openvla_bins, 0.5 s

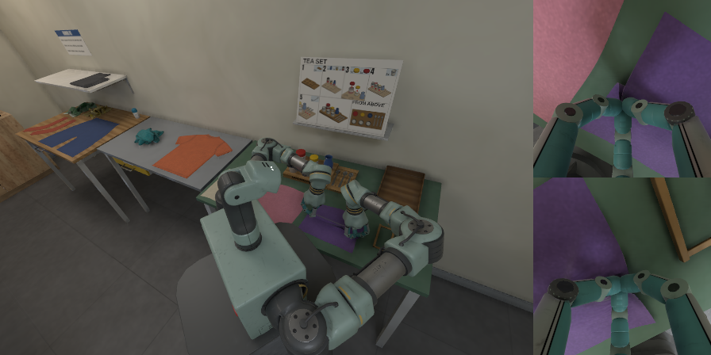R 370 239 989, 25 78 58, -1 60 -80, 0, tips 0 -7 141, 6 1 140, -7 0 141. L 199 162 1086, -4 73 69, 87 -32 39, 0, tips 0 8 143, 6 -4 142, -4 -1 139. Base. Camera 892, -13 -74 -66

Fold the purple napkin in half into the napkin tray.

128 126 132 128 128 128 47 128 130 127 127 127 127 130 127 127 128 128 128 128 128 128 43 128 128 128 128 128 128 128 128 128 128 128 128
